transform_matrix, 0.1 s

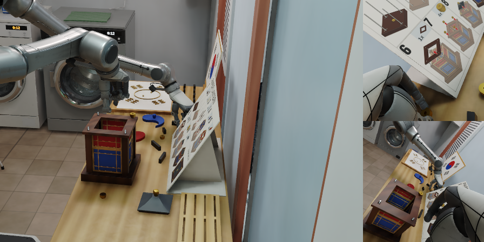R 563 -151 301, 0 0 -100, 17 98 0, 26, tips 15 21 122, 17 80 123, 7 47 80, -11 43 71. L 735 357 22, 0 0 -100, -87 49 0, 3, tips 16 -36 134, 17 -63 135, 7 -48 78, -11 -44 69. Base. Camera 848 -1397 842, -6 91 -41, 100 9 4
right matrix: -0.985 0.173 0.001 0.563 0.173 0.985 -0.004 -0.151 -0.001 -0.003 -1.000 0.301; gripper: 0.026; thumb: 0.015 0.021 0.122; index: 0.017 0.080 0.123; middle: 0.007 0.047 0.080; ring: -0.011 0.043 0.071
left matrix: -0.492 -0.870 0.001 0.735 -0.870 0.492 -0.002 0.357 0.002 -0.002 -1.000 0.022; gripper: 0.003; thumb: 0.016 -0.036 0.134; index: 0.017 -0.063 0.135; middle: 0.007 -0.048 0.078; ring: -0.011 -0.044 0.069
base: 0.000 0.000 0.000

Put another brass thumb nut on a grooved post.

right matrix: -0.985 0.173 0.001 0.562 0.173 0.985 -0.003 -0.151 -0.002 -0.003 -1.000 0.302
left matrix: -0.493 -0.870 0.001 0.735 -0.870 0.493 -0.002 0.357 0.001 -0.002 -1.000 0.057; gripper: 0.000; thumb: 0.021 -0.076 0.114; index: 0.025 -0.027 0.115; middle: 0.007 -0.047 0.076; ring: -0.011 -0.044 0.066
